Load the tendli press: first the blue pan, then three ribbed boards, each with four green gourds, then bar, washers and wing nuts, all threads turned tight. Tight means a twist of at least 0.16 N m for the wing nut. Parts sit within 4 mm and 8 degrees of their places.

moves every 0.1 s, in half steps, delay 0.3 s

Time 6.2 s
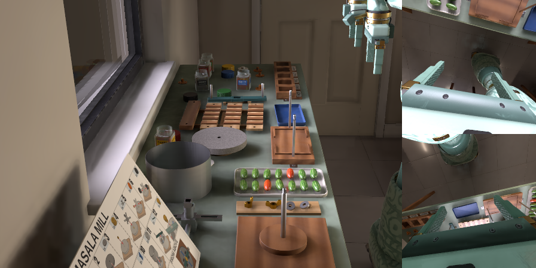C523 R625618707500600501490501401110e633554777 L619618634501600499511501599110e666576580

hold
R499502513500494500500 L499502502500508500500
R499504530500486500500 L495506507500520500500
R498510559500472500500 L489512513500538500500e479512505
R497514587500458500500 L482516519500556500500
R496518606500448500500 L479522522500568500500
R496518610500444500500 L476522523499574502500
R495518612500444500500 L476524523501576503500
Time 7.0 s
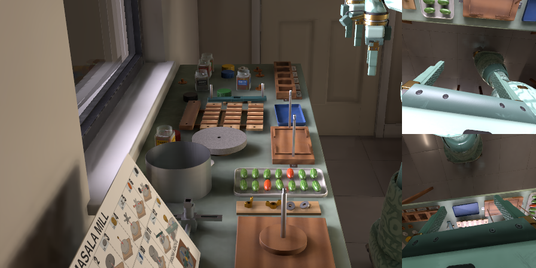C523 R624619713499600501500501400110e633556784 L618619635501600499525501597110e664576581

R495518612502444501500 L477524521502576501500
R495518612502444501500e538558601 L477524521500576500500
R497518613502446501500 L479524522499576502500
R497520614503446499500 L478524524501574503500
R497520613503444499500 L477522521501572503500
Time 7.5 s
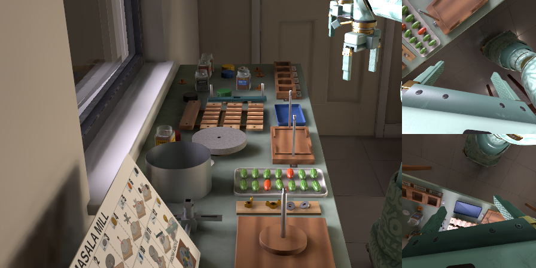C523 R623624744499600500552500415110e637568812 L611627641501600500583499556110e656577584

R497520613500444500500 L480518518499562502500
R495518612500444500500 L487514512500546500500
R497518613502444501500 L495508509500526500500
R497518608502446501500 L499502504
R496516593502454501500
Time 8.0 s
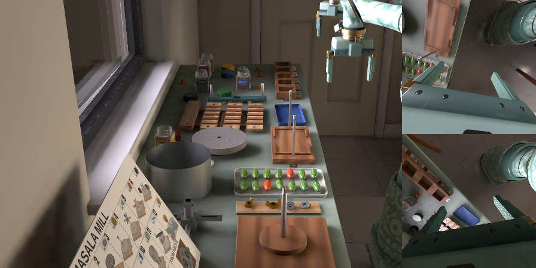C523 R622629773500600499586500450110e653583835 L606632647500600499600500497110e648579587

R497512569502466501500
R499506542502480501500
hold
hold
hold
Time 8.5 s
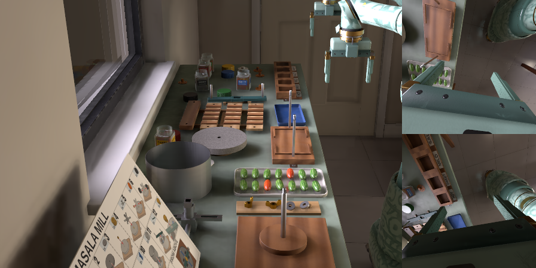C523 R621633796500600500599500488110e671591845 L605633648500600500599500490110e647580588

hold
B501499500
B503498501
B507496503
B511495505
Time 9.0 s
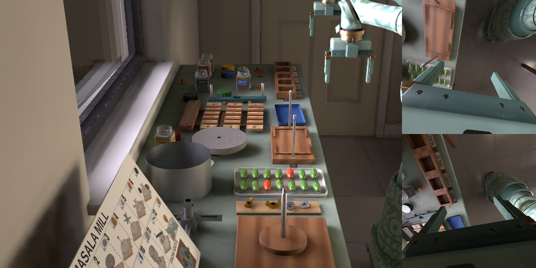C523 R621633797500600500599500489110e672592846 L605633648500600500599500490110e647580588

B514493506
B517491507
B520489508
B523487509
B525486510
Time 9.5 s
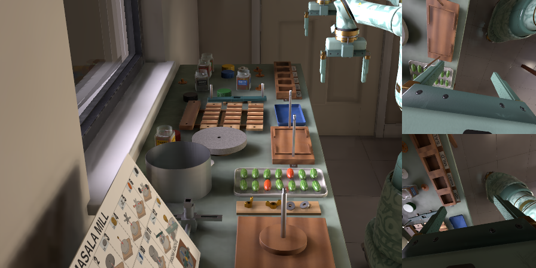C523 R616633798500600500600500490110e667592848 L602633649500600500600500491110e644580590

B527486511
B529485512
B530484512
B530484512
B530484512
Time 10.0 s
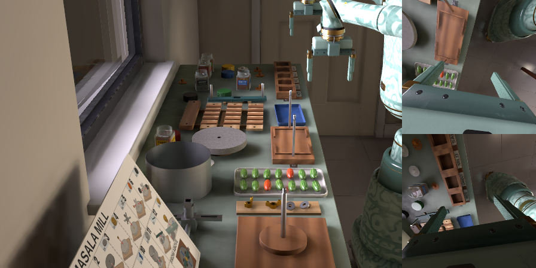C523 R600633803500600500600500494110e651592854 L592633653500600500600500495110e637580595

B530484513
B529485512
B528486511
B526486511
B524487510
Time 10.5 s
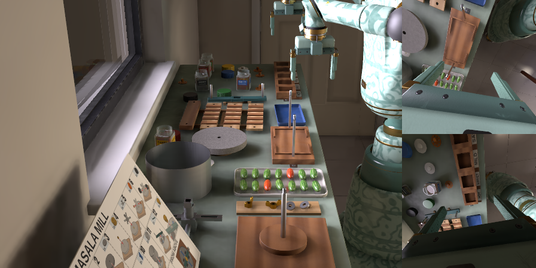C523 R581633808500600500600500499110e629591861 L579633658500600500600500499110e628580602

B522488509
B519490508
B516491507
B513493505
B509495503
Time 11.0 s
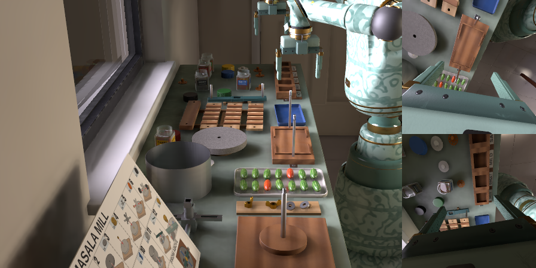C523 R566633811500600500600500502110e611591866 L569633661500600500600500503110e619580607

B505497502
hold
hold
hold
hold
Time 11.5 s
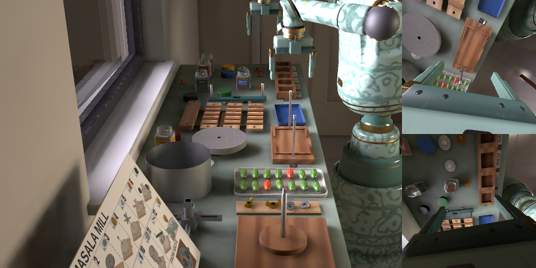C523 R559633812500600500600500504110e603591868 L565633662500600500600500504110e615580609

L501500503
L504504517
L506510534500502500500
L509520561
L512526584500504500500
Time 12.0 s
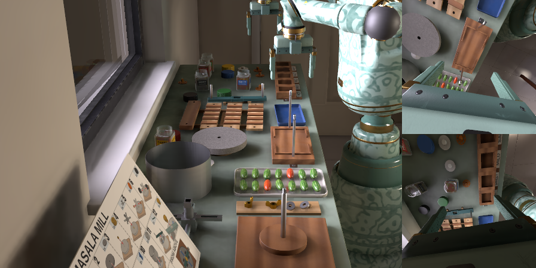C523 R559633812500600500600500504110e603591868 L565633663500600500600500504110e615579609

L514530596
L515530600502504501500
L517532601503504499500
L517532601503504499500
L517532601
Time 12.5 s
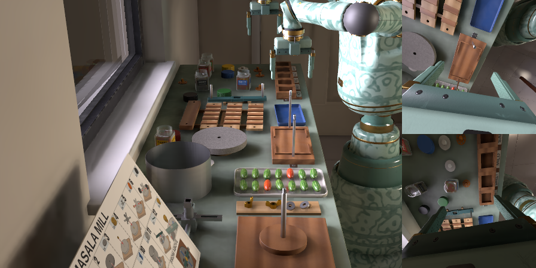C523 R560633812500600500600500504110e603591868 L568640682500600499600500502110e603578616

L514530602502504501500
L514530602
L515532600500504500500
L515542594500504500500
L512554586502504501500
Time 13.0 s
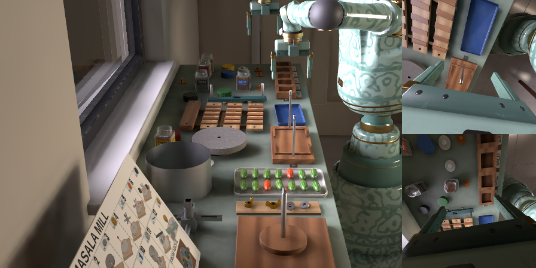C523 R560633812500600500600500504110e603591868 L572648708500600500600500498110e584578635

L508572563
L505582538
L502572516
L500552504
L500526500
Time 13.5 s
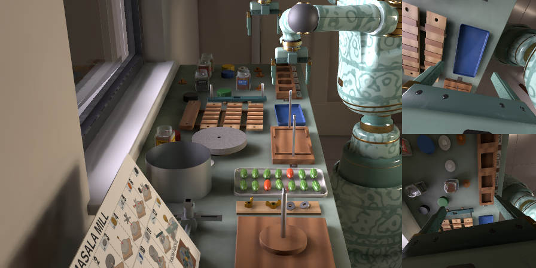C523 R560633812500600500600500504110e603591868 L575660728500600499600500495110e572585659

hold
L500500500
hold
L500502500
L501516498
L499534497
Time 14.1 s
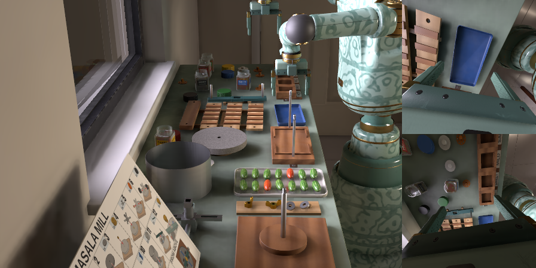C523 R560633812500600500600500504110e603591868 L575672730500600500600500495110e571594661

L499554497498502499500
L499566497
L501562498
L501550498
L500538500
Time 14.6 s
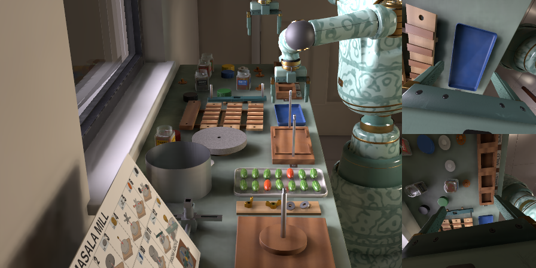C523 R560633812500600500600500504110e603591868 L575679730500600499600500495110e571599662

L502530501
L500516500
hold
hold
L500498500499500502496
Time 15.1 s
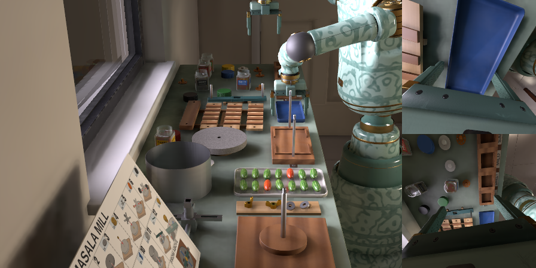C523 R559633812500600500600500504110e603591868 L575692730500600499600500494110e572608663

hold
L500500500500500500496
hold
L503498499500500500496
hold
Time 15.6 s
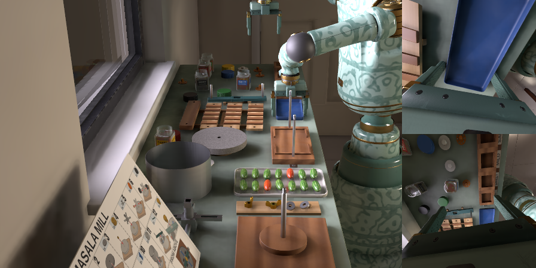C523 R560633812500600500600500504110e603591868 L575692730499600499600501494102e572608664

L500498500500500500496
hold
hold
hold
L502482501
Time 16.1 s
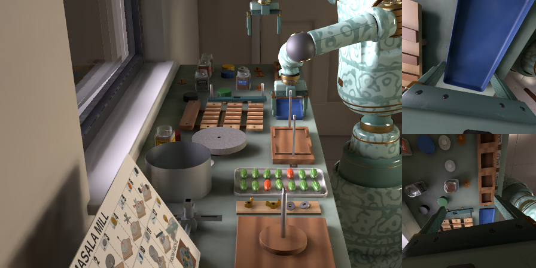C523 R560633812500600500600500504110e603591868 L575692730500600499600500494102e572608664

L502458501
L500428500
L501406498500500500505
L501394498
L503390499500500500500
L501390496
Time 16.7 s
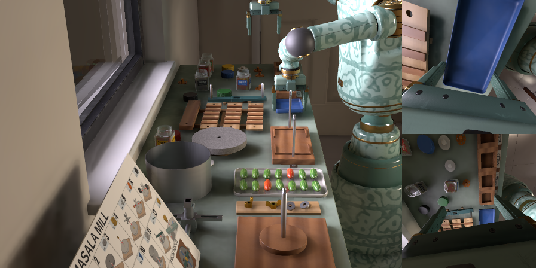C523 R559633812500600500600500504110e603592868 L575687730500600499600500494101e571603663

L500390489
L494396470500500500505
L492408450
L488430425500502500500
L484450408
